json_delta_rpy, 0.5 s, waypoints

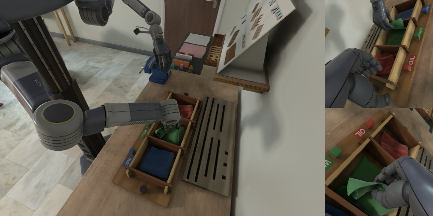R 534 -24 106, 1 -15 -99, -9 98 -15, 0, tips 16 41 123, 21 55 125, 4 55 125, -13 51 122, -28 52 109. L 374 281 229, 6 -8 -100, -69 72 -10, 50, tips 15 -14 124, 21 -80 125, 4 -80 125, -12 -80 121, -28 -82 109. Base. Camera 653 -435 720, -23 64 -74, 94 35 1

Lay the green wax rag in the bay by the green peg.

{"right": {"position": {"x": 1.7, "y": 24.4, "z": -15.0}, "rotation": {"roll": -4.9, "pitch": -0.6, "yaw": 0.0}, "thumb": {"thumb_x": 1.8, "thumb_y": 16.9, "thumb_z": -7.0}, "index": {"index_x": -0.6, "index_y": -9.1, "index_z": -3.3}, "middle": {"middle_x": 0.4, "middle_y": -4.4, "middle_z": -1.9}, "ring": {"ring_x": 0.0, "ring_y": 0.5, "ring_z": 0.0}, "little": {"little_x": 0.1, "little_y": 0.0, "little_z": 0.0}}, "left": {"position": {"x": 0.2, "y": 0.1, "z": -0.1}, "thumb": {"thumb_x": -0.1, "thumb_y": -0.9, "thumb_z": 0.0}, "index": {"index_x": 0.0, "index_y": 0.7, "index_z": 0.0}, "middle": {"middle_x": 0.0, "middle_y": 0.1, "middle_z": 0.0}, "ring": {"ring_x": -0.3, "ring_y": -0.7, "ring_z": -0.1}, "little": {"little_x": 0.0, "little_y": -0.3, "little_z": 0.0}}}
